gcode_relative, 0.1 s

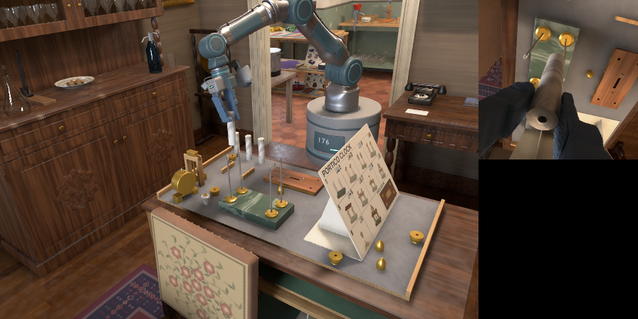R 663 -150 351, 2 30 -95, -100 6 0, 26. Base. Camera 1615 580 796, -71 -54 -45, -58 81 -6

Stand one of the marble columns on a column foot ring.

G91 G1 X1.7 Y0.8 Z-0.2 A0.1 B0.1 C-0.1 S0.0
